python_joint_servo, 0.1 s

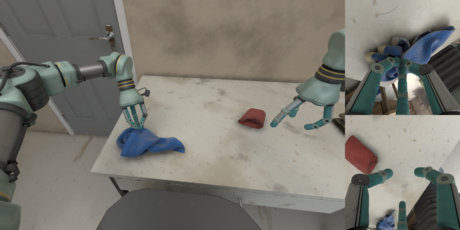R joints 113 56 -102 94 -117 118 9, 496 -360 934, 0 0 -100, -98 20 0, 81, tips 0 -30 146, 31 18 146, -70 40 147. L joints 97 34 -104 74 -90 112 -88, 497 184 844, -42 -27 -87, 9 -96 25, 0, tips 0 6 148, 10 -7 149, -5 -3 149. Torso joints 229. Base. Head 6 42. Camera 109 8 1271, 74 8 -67, 10 -99 0
right.servo_j([1.970, 0.973, -1.786, 1.633, -2.038, 2.061, 0.156])
right.gripper.move(0.081)
right.move_thumb(0.000, -0.030, 0.146)
right.move_index(0.031, 0.018, 0.146)
right.move_middle(-0.070, 0.040, 0.147)
left.servo_j([1.696, 0.591, -1.821, 1.288, -1.572, 1.961, -1.532])
left.gripper.move(0.000)
left.move_thumb(0.000, 0.006, 0.148)
left.move_index(0.010, -0.007, 0.149)
left.move_middle(-0.005, -0.003, 0.149)
torso.move(0.229)
base.move(0.000, 0.000, 0.000)
head.move(0.104, 0.733)

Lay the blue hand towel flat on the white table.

right.move_thumb(0.000, -0.031, 0.146)
right.move_index(0.031, 0.017, 0.146)
left.servo_j([1.704, 0.593, -1.818, 1.296, -1.574, 1.960, -1.525])
left.gripper.move(0.046)
left.move_thumb(0.000, -0.025, 0.126)
left.move_index(-0.028, 0.016, 0.115)
left.move_middle(0.031, 0.018, 0.114)
